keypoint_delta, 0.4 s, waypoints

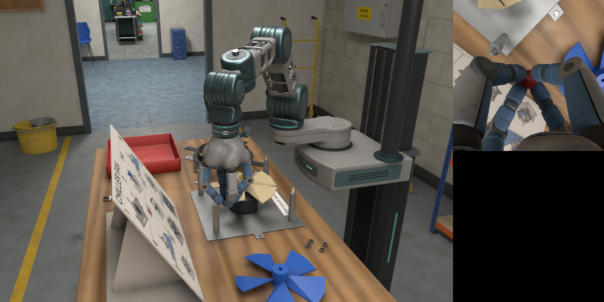R -3 460 827, 1 100 1, 25 1 -97, 15, tips 0 -17 156, 17 0 157, 0 17 157, -17 0 156. Base. Camera 597, 0 38 92, 100 1 0

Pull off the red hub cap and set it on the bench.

R490593456501500483493500512t500527482i459499467m500459467r540499469 B500500500
